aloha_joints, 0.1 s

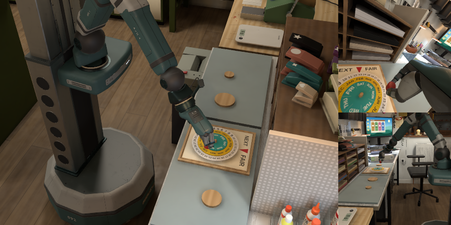R joints 24 26 109 3 20, 618 -217 95, 20 14 -97, 77 -64 6, 7, tips 15 32 124, 16 62 125, 7 45 63. Torso joints 488. Camera 853 -1060 1002, -30 68 -67, 92 40 0
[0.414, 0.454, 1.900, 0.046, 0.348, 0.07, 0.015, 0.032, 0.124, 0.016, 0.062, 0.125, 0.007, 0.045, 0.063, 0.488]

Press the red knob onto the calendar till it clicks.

[0.340, 0.447, 1.929, 0.036, 0.347, 0.00, 0.019, 0.066, 0.107, 0.022, 0.028, 0.107, 0.007, 0.045, 0.063, 0.488]
